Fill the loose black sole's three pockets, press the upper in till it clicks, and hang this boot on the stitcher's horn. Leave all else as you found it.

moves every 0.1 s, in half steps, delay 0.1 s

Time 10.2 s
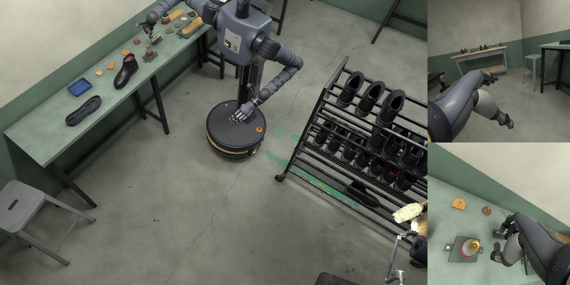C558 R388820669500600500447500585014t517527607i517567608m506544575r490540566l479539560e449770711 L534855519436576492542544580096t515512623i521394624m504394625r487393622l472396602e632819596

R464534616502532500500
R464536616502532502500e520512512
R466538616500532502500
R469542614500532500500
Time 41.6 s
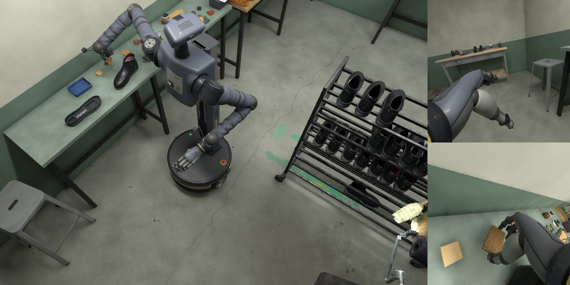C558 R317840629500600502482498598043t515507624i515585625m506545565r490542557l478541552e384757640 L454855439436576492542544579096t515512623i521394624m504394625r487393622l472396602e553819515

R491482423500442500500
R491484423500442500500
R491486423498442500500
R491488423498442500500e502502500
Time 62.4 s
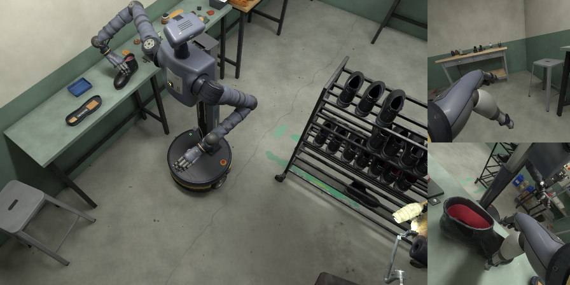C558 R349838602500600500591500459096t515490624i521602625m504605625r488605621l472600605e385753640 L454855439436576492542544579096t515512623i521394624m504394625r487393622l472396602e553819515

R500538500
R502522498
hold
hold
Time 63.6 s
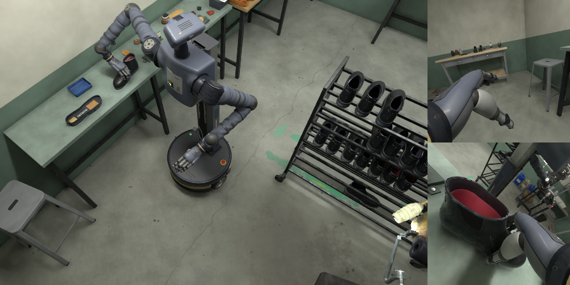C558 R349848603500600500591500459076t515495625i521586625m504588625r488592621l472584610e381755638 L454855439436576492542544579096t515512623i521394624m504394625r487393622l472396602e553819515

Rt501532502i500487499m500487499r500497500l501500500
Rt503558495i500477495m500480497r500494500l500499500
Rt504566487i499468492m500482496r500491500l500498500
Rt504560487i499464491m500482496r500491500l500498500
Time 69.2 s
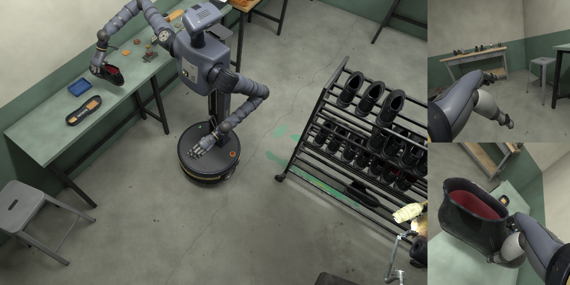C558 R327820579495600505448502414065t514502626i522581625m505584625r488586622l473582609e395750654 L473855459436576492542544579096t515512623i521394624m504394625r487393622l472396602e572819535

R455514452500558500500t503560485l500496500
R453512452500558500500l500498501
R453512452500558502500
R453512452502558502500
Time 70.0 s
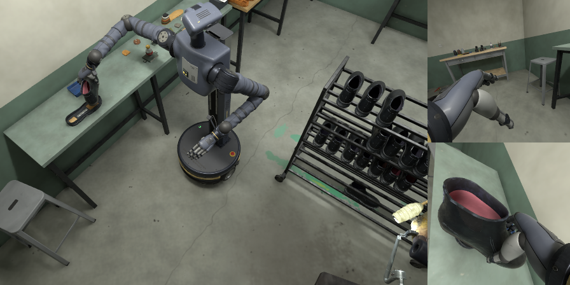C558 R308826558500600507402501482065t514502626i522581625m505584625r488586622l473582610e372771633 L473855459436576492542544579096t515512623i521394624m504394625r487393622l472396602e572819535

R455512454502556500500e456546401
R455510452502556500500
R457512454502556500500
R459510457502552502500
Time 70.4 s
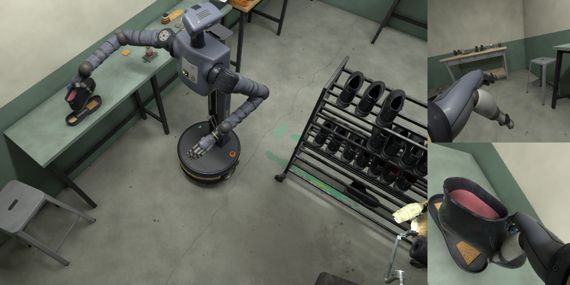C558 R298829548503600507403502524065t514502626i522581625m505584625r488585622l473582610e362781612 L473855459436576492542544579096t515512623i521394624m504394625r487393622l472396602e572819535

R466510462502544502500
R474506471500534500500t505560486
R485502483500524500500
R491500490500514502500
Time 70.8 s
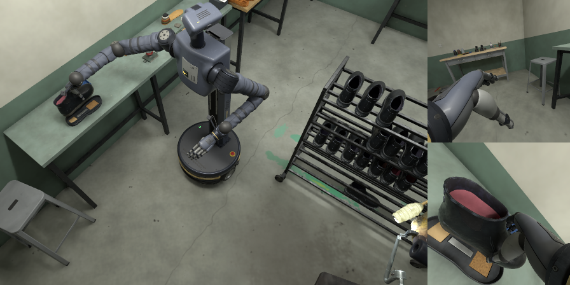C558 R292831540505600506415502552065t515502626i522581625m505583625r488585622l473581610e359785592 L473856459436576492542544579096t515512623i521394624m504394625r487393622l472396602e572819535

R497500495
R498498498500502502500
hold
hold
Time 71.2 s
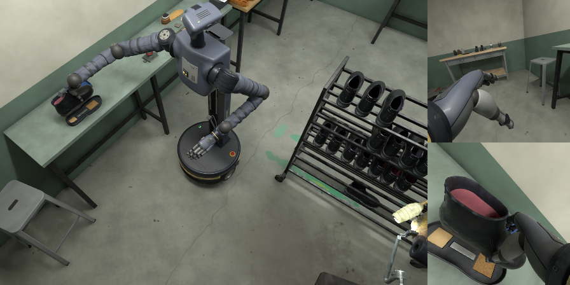C558 R291831539504600506417501556065t516502626i522581625m505583625r488585622l473581610e358786588 L473855459436576492542544579096t515512623i521394624m504394625r487393622l472396602e572819535

R500498500
hold
R502498500l501499500
R507498495
R516500490
R530500479
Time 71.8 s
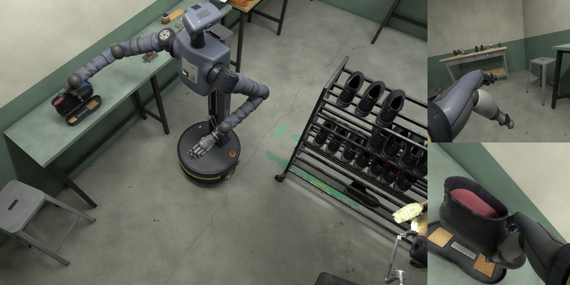C558 R291831539504600506417500556065t516502626i522581625m505583625r488585622l473581610e358786588 L473855459436576492542544579096t515512623i521394624m504394625r487393622l472396602e572819535

R539502472
R535512475502500498500
R521520483
R508522491
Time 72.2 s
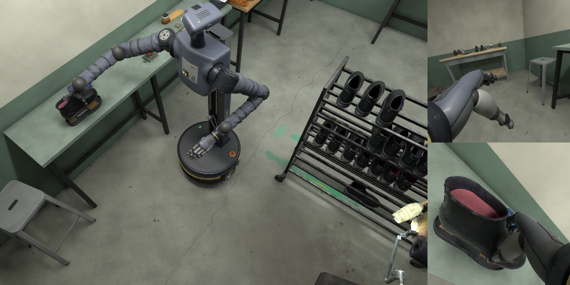C558 R298833534505600507417500556065t516502626i522581625m505583625r488585622l473581610e359788586 L473856459436576492542544579096t515512623i521394624m504394625r487393622l472396602e572819535

R501518494500500498500
R497516495498500500500
R497514495
R500514498497500504500e499500504
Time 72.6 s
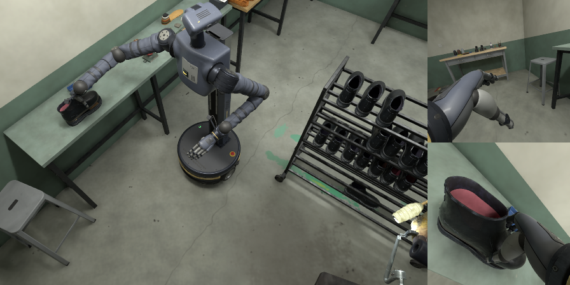C558 R298838532505600506417501556065t516502626i522581625m505583625r488585622l473581610e359790585 L473855459436576492542544579096t515512623i521394624m504394625r487393622l472396602e572819535

R502516500495500505500t502560486
R502518502493500505500
R501520504491500505500
R503516505493500505500
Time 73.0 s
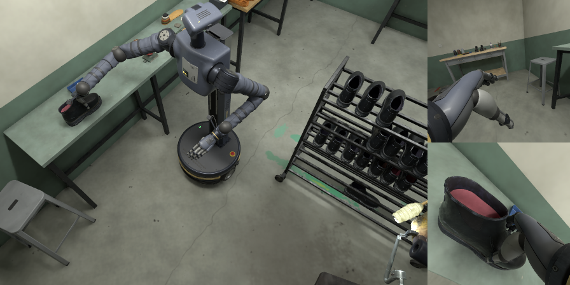C558 R299842532502600502417500556065t516502626i522581625m505583625r488585622l473581610e360791587 L473855459436576492542544579096t515512623i521394624m504394625r487393622l472396602e572819535

R504512503
hold
hold
hold
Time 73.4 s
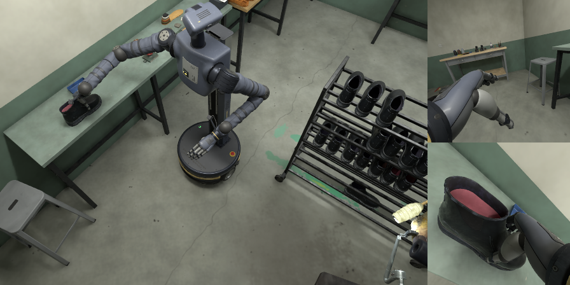C558 R299843533500600500417500556065t516502626i522581625m505583625r488585622l473581610e360792589 L473855459436576492542544579096t515512623i521394624m504394625r487393622l472396602e572819535

R500510500
R500514500
R500520500
R500526500
R500530500
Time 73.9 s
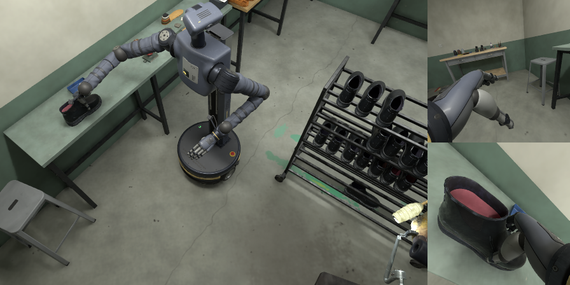C558 R299843533499600500417500556065t516502626i522581625m505583625r488585622l473581610e360792589 L474855459436576492542544579096t515512623i521394624m504394625r487393622l472396602e572819535

R500534500t504564484i498469492m499484496r500491499l499499500
hold
hold
hold
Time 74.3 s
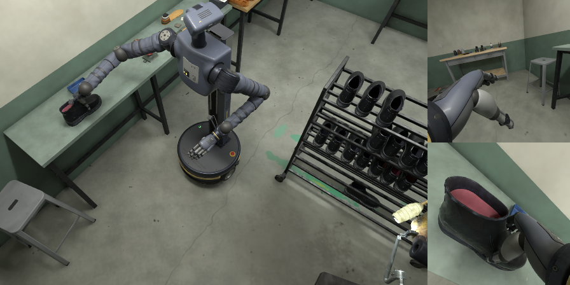C558 R299843532499600499417500555065t515502626i520581625m503584625r488585622l472582609e360792589 L474855459435576492542544579096t515512623i521394624m504394625r487393622l472396602e572819535

R502536502l500497500
R502540502
R502542502
R502544502
hold
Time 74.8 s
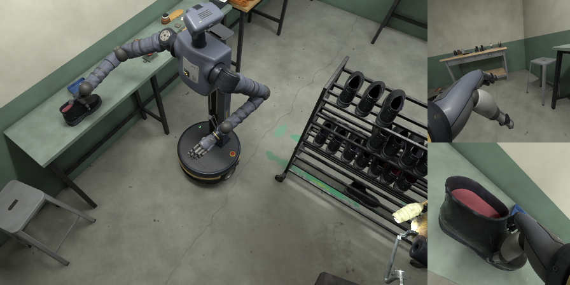C558 R299844532499600499417499555065t515502626i520581625m503583624r487585621l472581609e361792589 L474855459435576492542544579096t515512623i521394624m504394625r487393622l472396602e572819535

R502544502
hold
Rl500499500
R502542502
R502534502
R502520502
R502492502
R504458503500500498500
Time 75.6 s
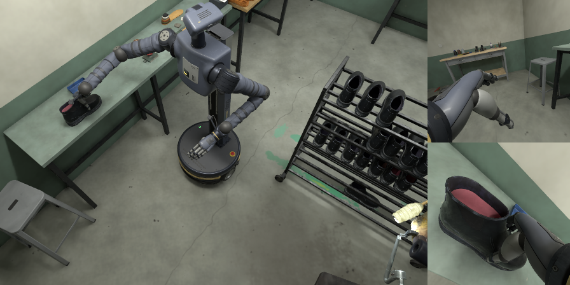C558 R299843532500600500417500555065t516502626i520582625m503584625r488585621l472581609e360792589 L474856459436576492542544579096t515512623i521394624m504394625r487393622l472396602e572819535

R517420505500490500500
R541398509500478502500e492458547
R571408512498462502500
R590432517498448500500
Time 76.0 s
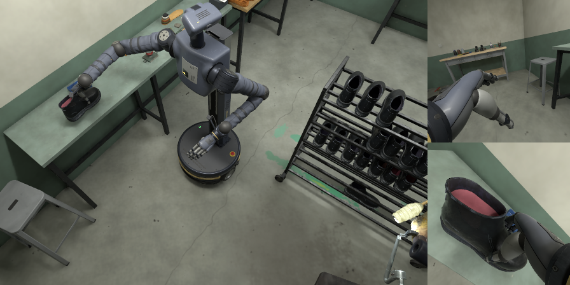C558 R305828534500600500411500545065t518503626i520582625m503584625r487584621l472581609e359787595 L473855459436576492542544579096t515512623i521394624m504394625r487393622l472396602e572819535

R600448521500442498500
R600450519500442498500t501563484i501467492l501500500
R603446517500440498500
R605446518500440498500
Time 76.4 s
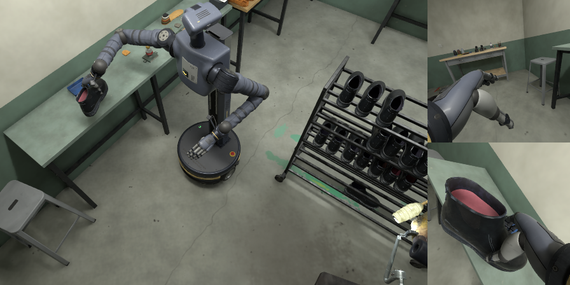C558 R325817538500600500400500505065t517503626i521582625m503584625r487584621l473581609e362780614 L473855459436576492542544579096t515512623i521394624m504394625r487393622l472396602e572819535

R601448517500442500500
R595452516498446498500t500563484l499498500
R581458514498452498500
R563464511500462498500
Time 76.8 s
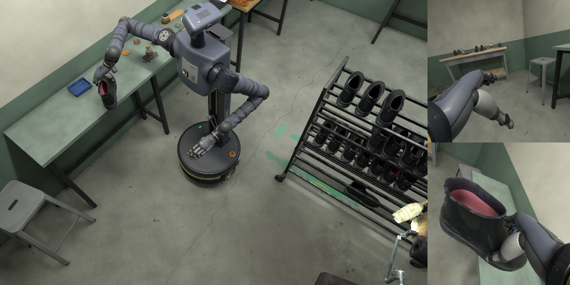C558 R346807542500600501407501464065t517503626i521582625m503584625r488584621l473581609e369771629 L473855459436576492542544579096t515512623i521394624m504394625r487393622l472396602e572819535

R541476507500474498500l500501500
R524484502498486498500
R512492500498494500500
R504494501498498500500l500498501
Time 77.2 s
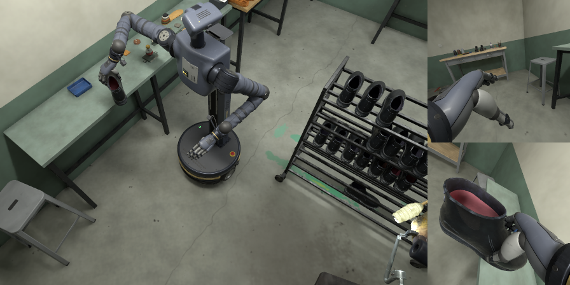C558 R354803543500600501414501449065t516503626i521582625m503584625r488585621l473582609e373766635 L473855459436576492542544579096t515512623i521394624m504394625r487393622l472396602e572819535

R502496500
Rl500496501
hold
Rl500498500
hold
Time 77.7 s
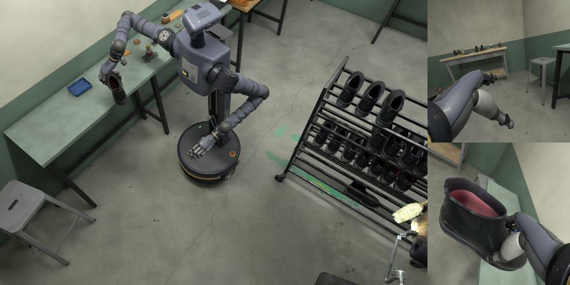C558 R355802543500600501414501449065t516503626i521582625m503584625r488585621l472581610e373766636 L473855459436576492542544579096t515512623i521394624m504394625r487393622l472396602e572819535

B500500504
B500500512
B500500522
R500498498500498500500 B500500532
L502500498 B500500540
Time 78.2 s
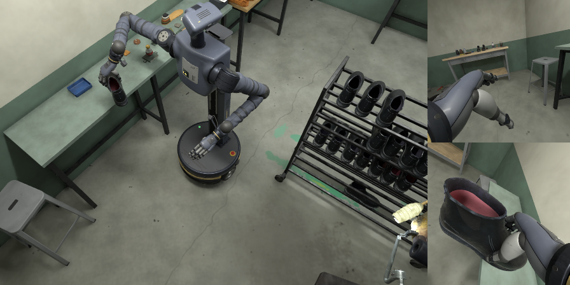C558 R355802539500600501416501446065t516503626i521582625m503584625r488585621l473581609e371766632 L476855458436576490540544581096t515512623i521394624m504394625r487393622l472396602e573819538

R502496498 B500500547
R502496498 B500500554
Rm501483497l501497500 L502500500 B500500561
B500500566
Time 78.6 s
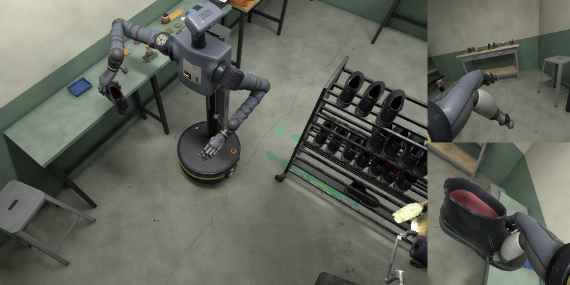C558 R359803520500600501424501435065t516503626i521582625m503584625r488585621l473581609e362766615 L490855457438576481528544585096t515512623i521394624m504394625r487393622l472396602e575819549

R502496498 B500500571
L502500500 B500500576
B500500579
B500500581
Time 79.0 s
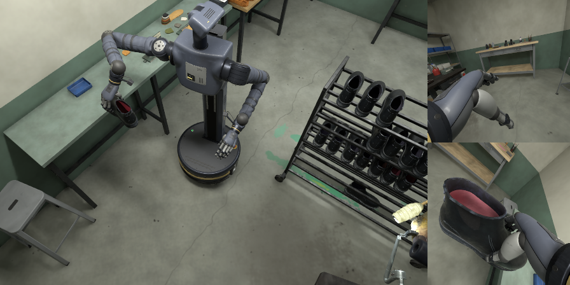C558 R370803493500600501440501420065t516503626i521582625m504584625r488585621l473581609e352766586 L511855459443576469510544589096t515512623i521394624m504394625r487393622l472396602e575819567

B500500582
B500500583
B500500582
B500500581
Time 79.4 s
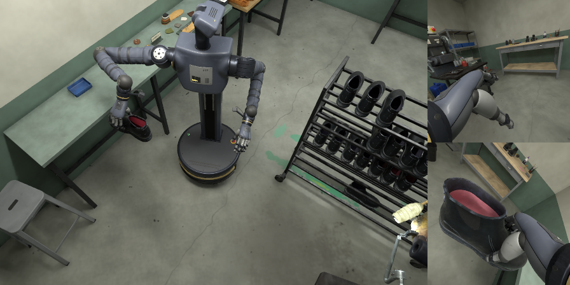C558 R392802463500600501464501407065t516503626i521582625m504584625r488585621l473581609e350766543 L537855469454576454485544589096t515512623i521394624m504394625r487393622l472396602e568819592

B500500578
B500500574
B500500569
B500500563
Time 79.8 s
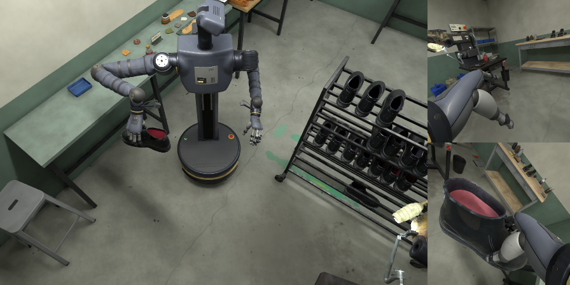C558 R413802445499600501484501401065t516503626i521582625m504584625r488585621l473581609e355766519 L554855480464576446467544584096t515512623i521394624m504394625r487393622l472396602e561819605

B500500557
B500500550
B500500543
B500500535
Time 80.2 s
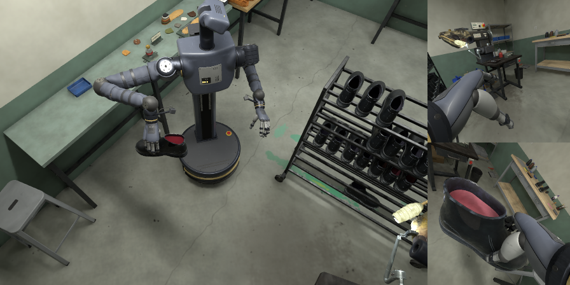C558 R436802432499600501503501400065t516503626i521582625m504584625r488585621l473581609e366766492 L568855494475576440452544576096t515512623i521394624m504394625r487393622l472396602e550819619

R498496502 L500500500 B500500526
L498500500 B500500517
R498498502 L498500500 B500500508
hold
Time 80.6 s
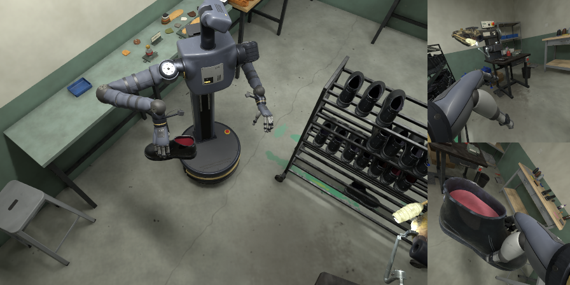C558 R445802429499600501509501400065t516503626i521582625m504584625r488585621l473581609e369766486 L572856499479576439447544573096t515512623i521394624m504394625r487393622l472396602e546819622

hold
R500496502
hold
hold
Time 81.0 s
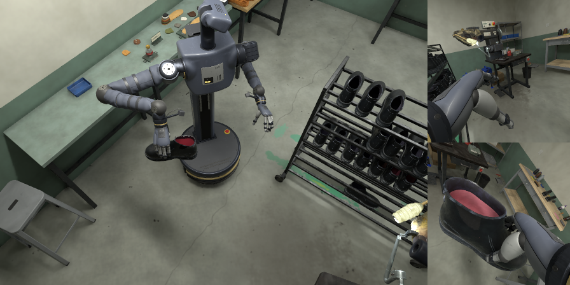C558 R445803429499600501510501400065t516503626i521582625m504584625r488585621l473581609e369766486 L572856499479576439447544572096t515512623i521394624m504394625r487393622l472396602e546819622

hold
B502500501
B507500504
B514500507
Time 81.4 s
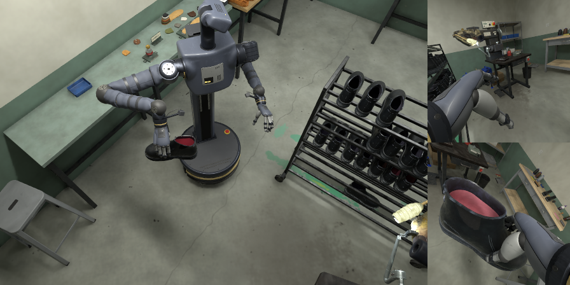C558 R445802429499600501510501401065t516503626i521582625m504584625r488585621l473581609e369766485 L572855499480576438447544572096t515512623i521394624m504394625r487393622l472396602e546819622

B521500510
B528500513
B534501517
B540501520
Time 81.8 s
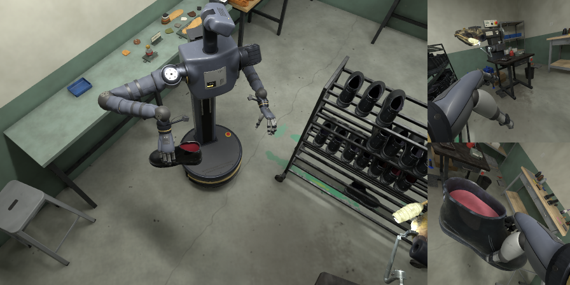C558 R453802418499600501513501401065t516503626i521582625m504584625r488585621l473581609e374766474 L577855492482576438444544570096t515512623i521394624m504394625r487393622l472396602e547819615

B546501521
B551501522
B556501525
B560501527
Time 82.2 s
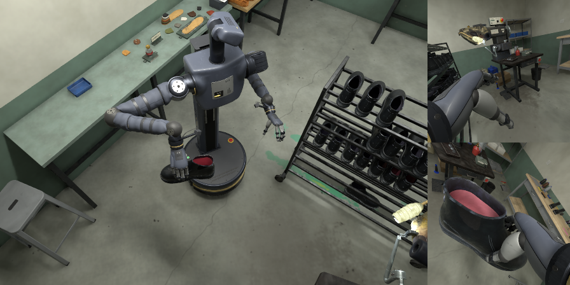C558 R470802397499600501520501402065t516503626i521582625m504584625r488585621l473581609e387766449 L589855480486576437440544567096t515512623i521394624m504394625r487393622l472396602e550819601

B563502530
B566502532
R504496501 B569502532
B572502532
